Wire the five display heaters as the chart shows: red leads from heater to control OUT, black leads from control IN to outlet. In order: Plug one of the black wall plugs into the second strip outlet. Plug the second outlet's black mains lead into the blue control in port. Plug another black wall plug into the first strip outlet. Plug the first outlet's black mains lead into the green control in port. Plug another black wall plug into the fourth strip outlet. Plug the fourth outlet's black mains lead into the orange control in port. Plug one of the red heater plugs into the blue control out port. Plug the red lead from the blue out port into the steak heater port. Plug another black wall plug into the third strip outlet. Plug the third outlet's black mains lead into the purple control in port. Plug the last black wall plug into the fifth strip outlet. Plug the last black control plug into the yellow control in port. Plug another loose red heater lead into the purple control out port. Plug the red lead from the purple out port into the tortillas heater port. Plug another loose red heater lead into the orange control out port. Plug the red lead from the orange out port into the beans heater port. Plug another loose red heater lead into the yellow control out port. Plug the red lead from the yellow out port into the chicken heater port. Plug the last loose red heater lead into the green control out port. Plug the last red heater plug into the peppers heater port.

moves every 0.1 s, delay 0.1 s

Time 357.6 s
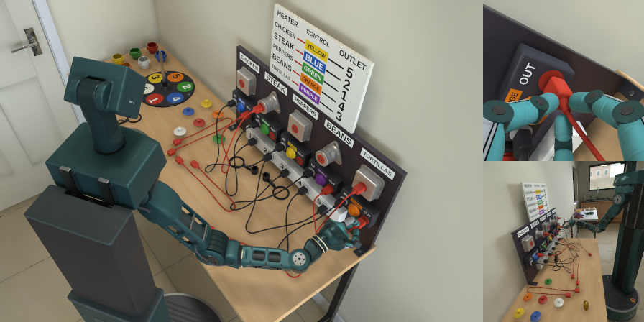C548 R592789432575540553468592477011t500487652i512507651m488507651e478779407

Rt500502499i497498499m503498499
Rt500503498i495497497m505497497
R501499501t500501499i498499499m503498499
R505498504t500501500i497498499m503498499
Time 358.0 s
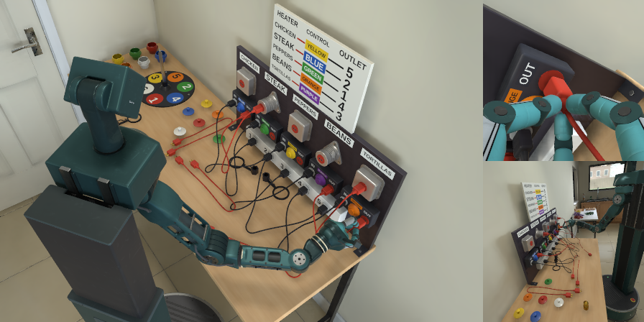C548 R592789432575540553468592477006t500489650i510506651m489506651e478779407

R509498507t500502500i496498498m504497498
R511498509t500501500i495497497m506497497
R511500510t500501500i493496496m507496496
R513501510i492496496m508495496
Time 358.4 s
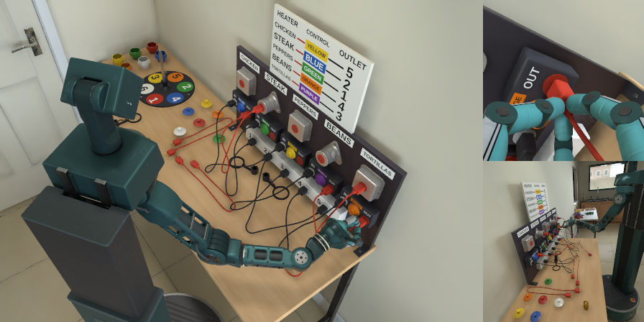C548 R593788433575539553468592477005t500492649i511506650m489507651e480777407

R514502511t500502500m509495496
R511500510t500501500
hold
R511499510
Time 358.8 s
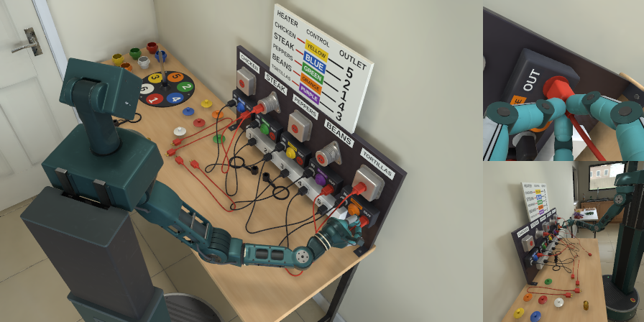C548 R594788434575540553468592477005t500493649i511506650m489506650e481776407

hold
R509499508
R507500507
R506500506
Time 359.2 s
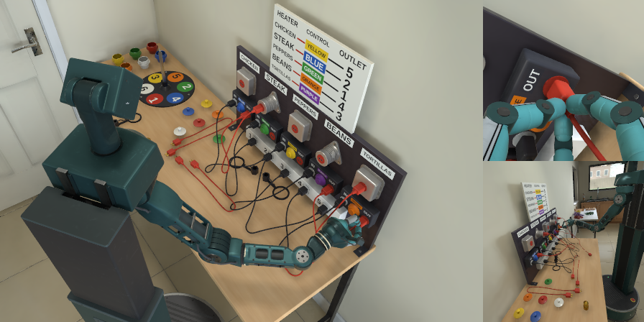C548 R594788434575540553467592477004t500493649i511506650m489506650e480777407

hold
hold
R502499502i496498498m504497498
R498497499t500500499i499500500m501500500
R494491496t500499500i501500500m499501500
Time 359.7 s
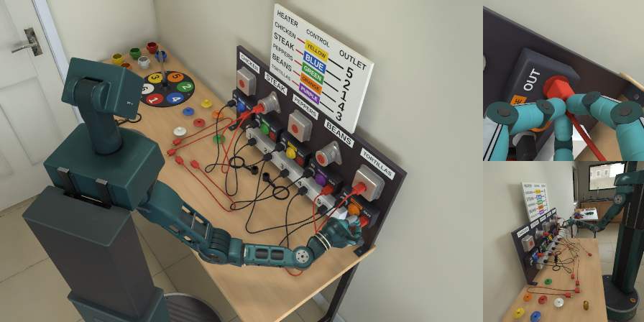C548 R594788434575540553468592477004t500493649i511506651m489506651e480777407

R489483493t500497501i501501500m498501500
R486479490t500494501i503502500m496502500
R486480490t500486502i509505501m491505501
R492489494t500483502i512507501m488507501
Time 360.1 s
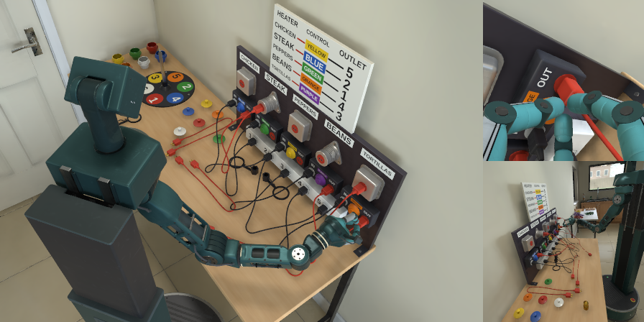C548 R590782431575540553468592477009t500490649i512507651m487507651e476779406

Rt500487502m491505501
Rt500493502m495503501
R500500500499500500500t500497501i502501501
R499499500
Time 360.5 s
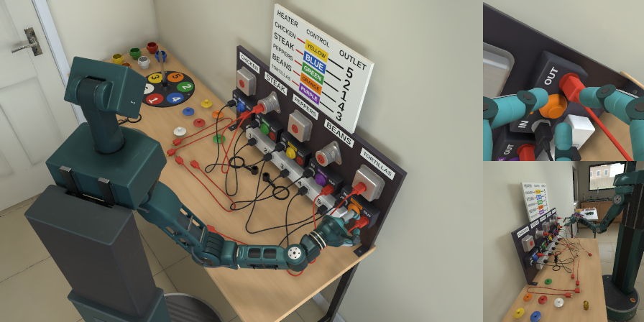C548 R588779429575540553468592477037t500474652i523514652m477514652e475780406

Rt500499500
R498499499
R490497493
R480494486
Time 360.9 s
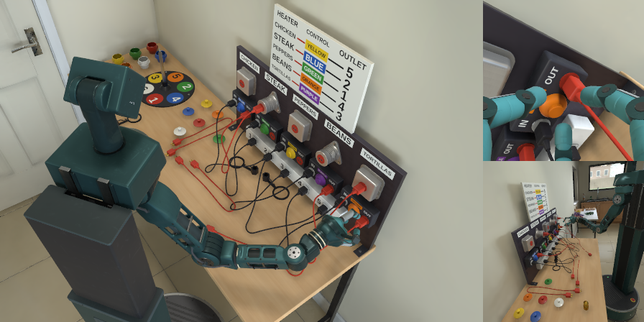C548 R588779429575540553468592476039t500472652i524514653m476514652e475780406

R475492482
R474492480499501499500
R476494472492504495500
R477496462483507491500
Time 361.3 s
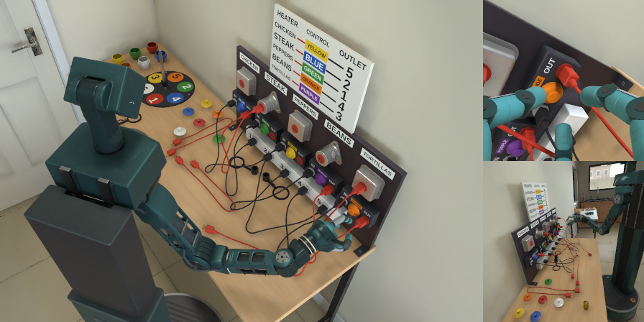C548 R579776422575540552468592476039t500472652i524514653m476514652e467784404

R475501459477509489500
R471506462475509490500
R465514469474509492500
R460521475473509493500
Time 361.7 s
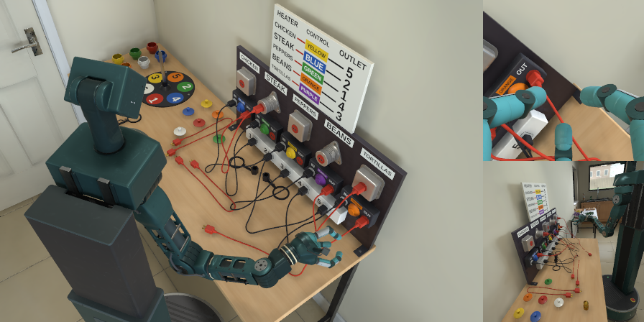C548 R566777403587541526477583449039t500472652i524514653m476514652e452790404

R457526481473509496500
R456528485474509498500
R455530488475508500500
R454530490474507502500
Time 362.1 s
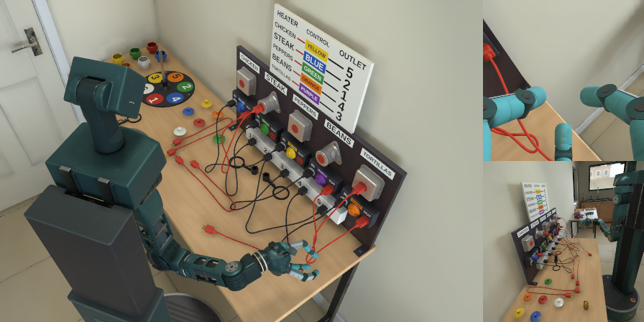C548 R548788394592540498473558424039t500472652i524514653m476514652e431793413

R454530493473506504500
R455530495473504506500
R463525497478502506500
R473518498483501505500
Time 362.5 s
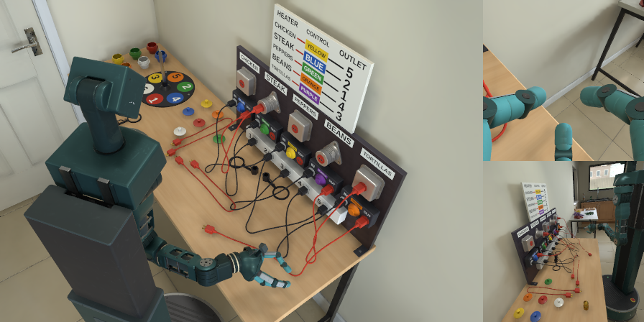C548 R528801391588540476464523410039t500472652i524514653m476514652e414790424

R486510499491501503500
hold
R500501500500500501500
hold
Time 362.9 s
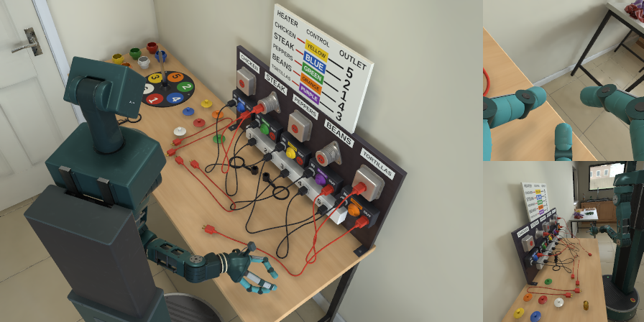C548 R523804390587540470463512408039t500472652i524514653m476514652e411789426

hold
R500499500
R500496500e500496500
R500490500e500490500
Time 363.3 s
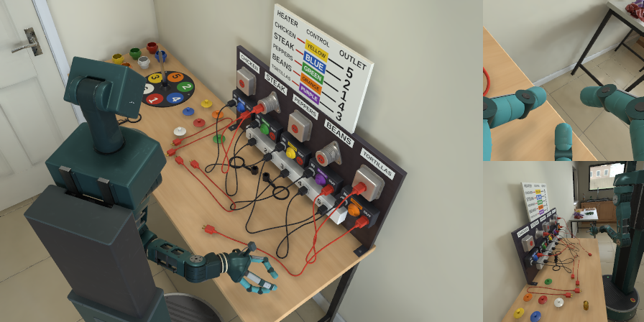C548 R522804390586541470463512408039t500472652i524514653m476514652e411789426

R500483500e500483500
R500477500e500480500
R500473500e501479499
R500476500e500479500
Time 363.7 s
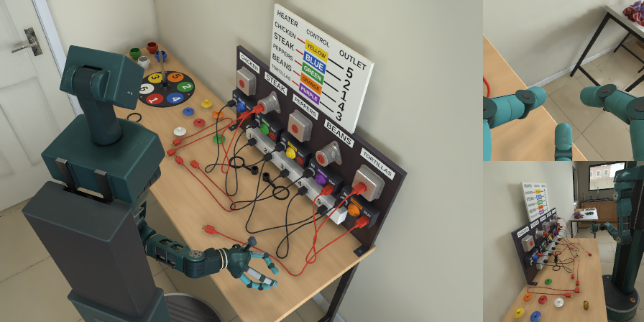C548 R522794390586541470463511408039t500472652i524514653m476514652e411781426

R500478500e500479500
R500479500e500479500
R500479500e500479500
R500480500e500479500
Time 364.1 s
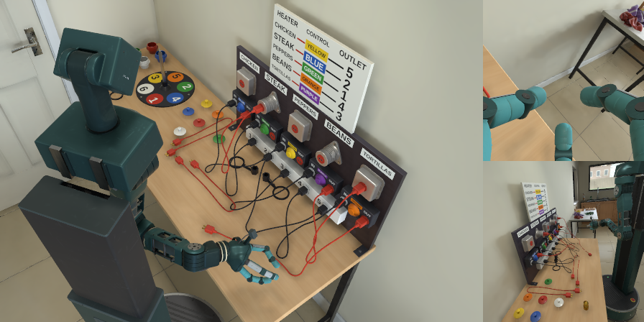C548 R522786390586541470463512408039t500472652i524514653m476514652e411774426

R500480500e500479500
R500480500e500479500
R500480500e500479500
R500480500e500479500
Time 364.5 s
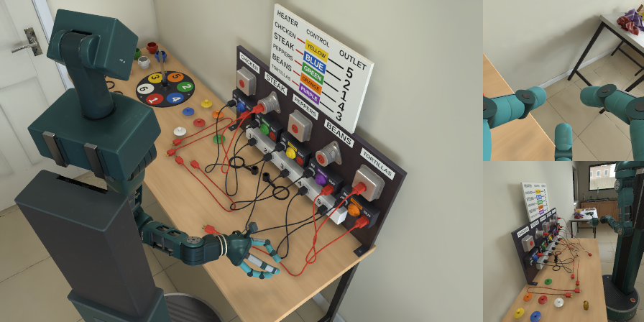C548 R522776390586541470463512408039t500472652i524514653m476514652e411763426

R500484500e499479500
R500491500e499485500
hold
hold
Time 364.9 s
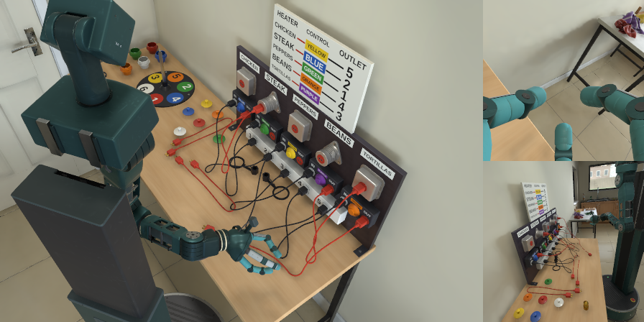C548 R522772390586541470463512408039t500472652i524514653m476514652e411757426

hold
hold
B500500501
B496500508
B488500521
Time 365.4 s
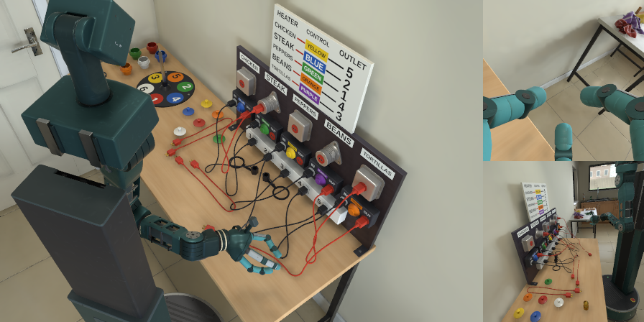C548 R522772390586541470463512408039t500472652i524514653m476514652e411757426

B479499537
R499499498 B472499551
B466498560
B462498568
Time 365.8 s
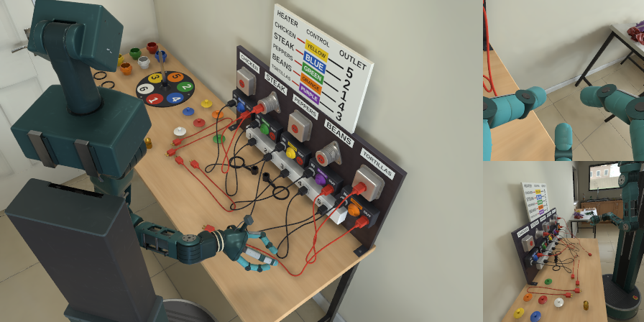C548 R520772393589541481474511404039t500472652i524514653m476514652e405757417

B459497572
B459497573
B461497569
B465498563
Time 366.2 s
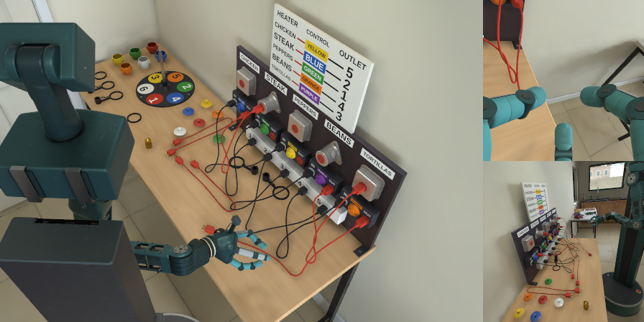C548 R513772397591541503498512401039t500472652i524514653m476514652e395757391

B469498553
B476499542
B484499528
B493500513
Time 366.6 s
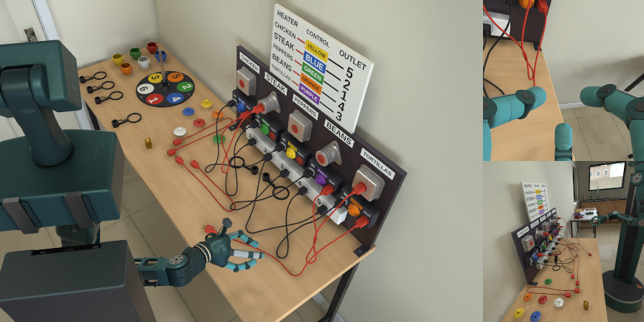C548 R509772397590541514510512401039t500472652i524514653m476514652e393757379

R500501502 B503500503
B515500499
R500500502 B527500500
B538500501
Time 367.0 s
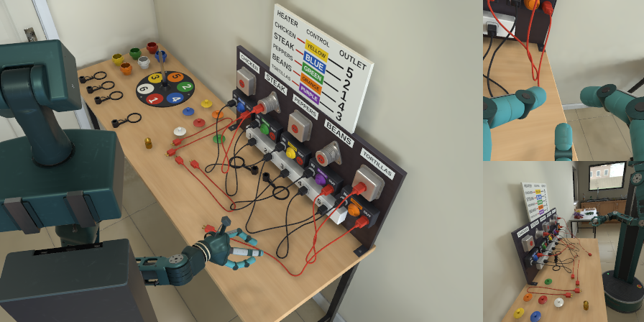C548 R509772401590541515511512401039t500472652i524514653m476514652e393757379

B547500502
B555500502
B561500501
B565500501
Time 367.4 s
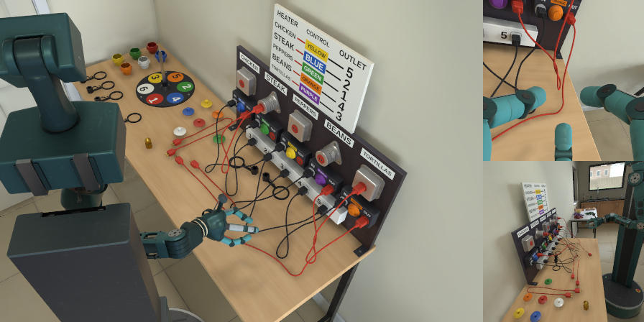C548 R505772422590541515511512401039t500472652i524514653m476514652e390757398

B567500500
B566500500
B563500500
B558500500
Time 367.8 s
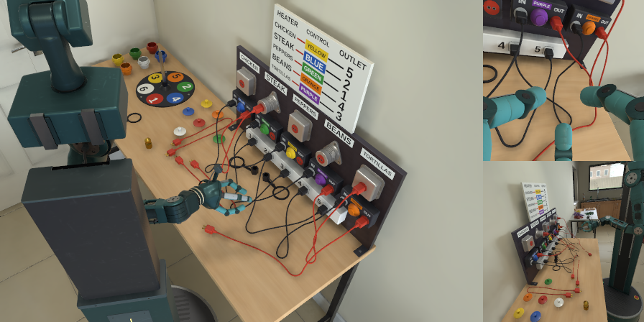C548 R501772451590541515511511401039t500472652i524514653m476514652e386757426

B552500500
B543500500
B532500500
B520500500
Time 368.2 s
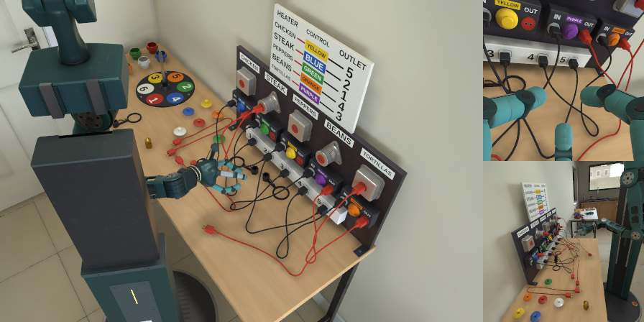C548 R498772472590541515511511401039t500472652i524514653m476514652e382757448

B509500500
hold
hold
hold
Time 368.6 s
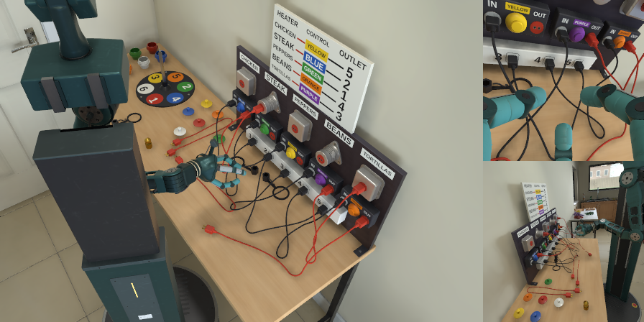C548 R497772475590541515511512401039t500472652i524514653m476514652e382757453

hold
hold
R500505500492496498500
R501511497483492495500
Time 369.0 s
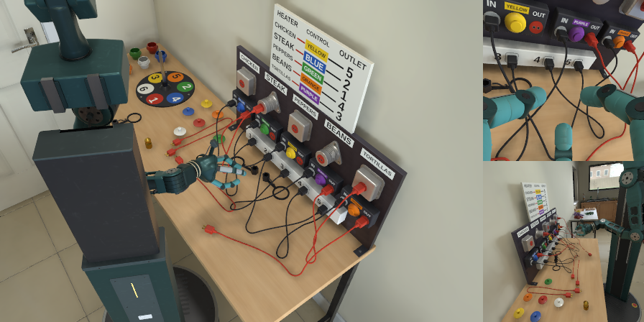C548 R497772475590541515512510401039t500472652i524514653m476514652e382757453

R501515496477489493500
R501516496473487493500
R500518496472485493500
R500518496472484494500
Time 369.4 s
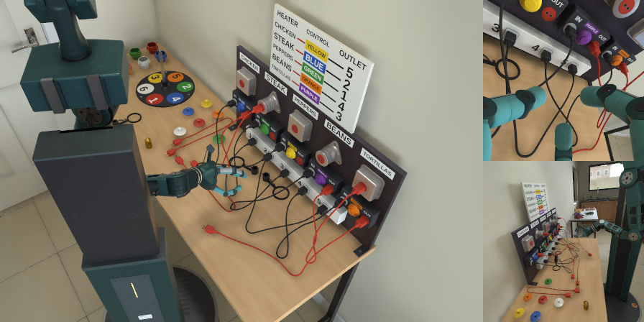C548 R498779473591536518530469410039t500472652i524514653m476514652e385757454

R500518496473483495500
R500518495474482495500
R500518495475481495500
R499519495475480496500
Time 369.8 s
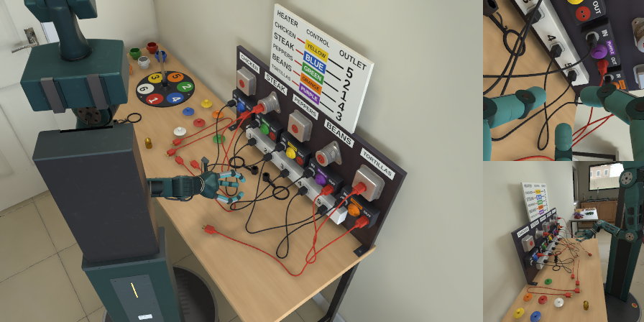C548 R497786472589537526545439435039t500472652i524514653m476514652e388758454

R499518495476479497500
R498518494477478499500
R498518493477476500500
R497518493478475500500
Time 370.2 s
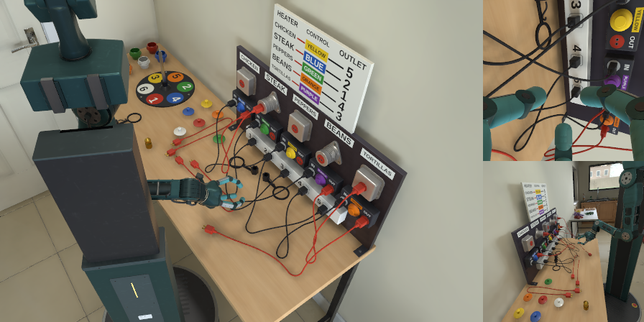C548 R496795469578547542557420483039t500472652i524514653m476514652e396760453

R497517493480475501500
R496516492481474503500
R495516491482473504500
R494516491484472505500
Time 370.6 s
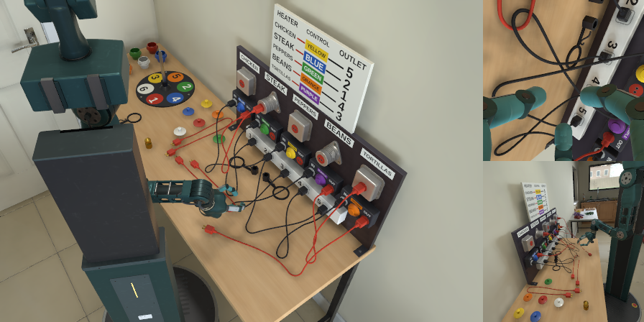C548 R494802466561560552558422523039t500472652i524514653m476514652e403760452

R493515490485472507500
R492514490486472508500
R491513489488472510500
R490512489489471511500
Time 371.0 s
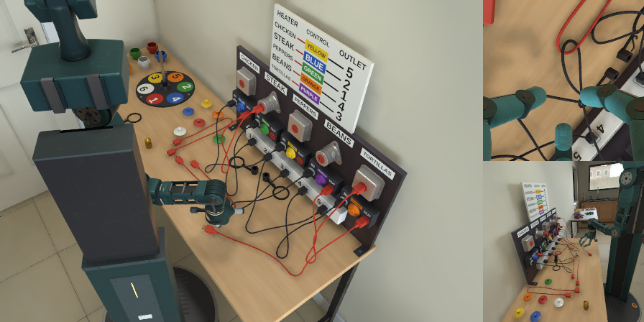C548 R490809462531576557547436561039t500472652i524514653m476514652e414760450

R489511488490471512500
R487510487491472514500
R485508487492473516500
R484508487493473517500
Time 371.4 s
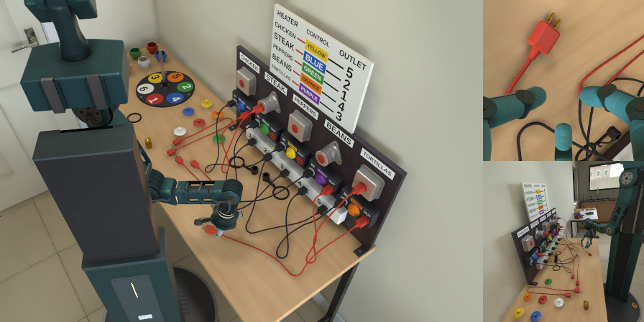C548 R483815456487586549524455586039t500472652i524514653m476514652e429757449

R482507487493474518500
R481506487494476519500
R482505489495481518500
R484503491496486514500
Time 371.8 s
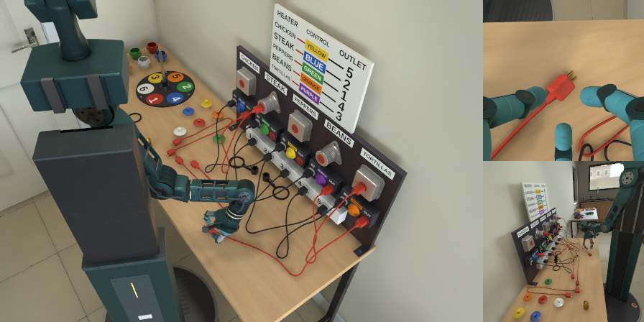C548 R474817450449581530503466594039t500472652i524514653m476514652e439754451

R490501495498493508500
hold
hold
hold
